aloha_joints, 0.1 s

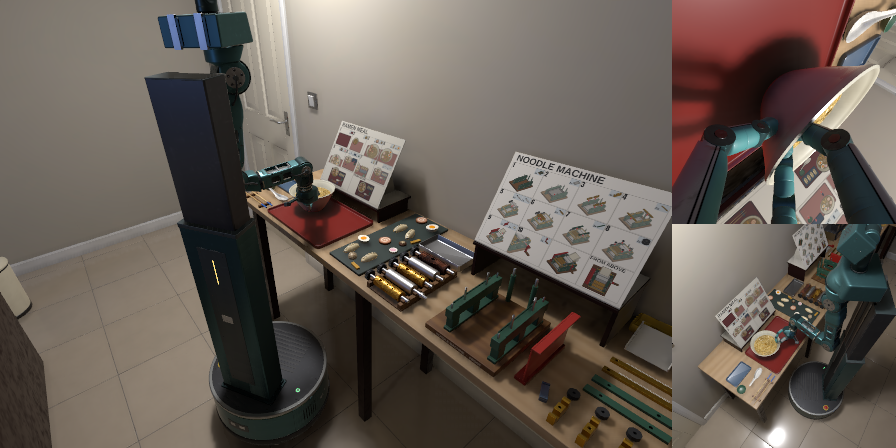R joints 38 -14 109 7 -90 -58, 368 -88 88, 71 26 -66, 62 23 75, 1, tips 0 -15 152, 5 3 151, -5 3 151. Torso joints 833. Base. Camera -960 -816 836, 79 36 -50, 39 -92 -5
[0.661, -0.252, 1.900, 0.126, -1.562, -1.013, 0.01, 0.000, -0.015, 0.152, 0.005, 0.003, 0.151, -0.005, 0.003, 0.151, 0.833, 0.000, 0.000, 0.000]

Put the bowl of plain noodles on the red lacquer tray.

[0.633, -0.240, 1.894, 0.101, -1.585, -0.985, 0.11, 0.000, 0.005, 0.141, -0.014, -0.009, 0.135, 0.015, -0.009, 0.134, 0.834, 0.000, 0.000, 0.000]
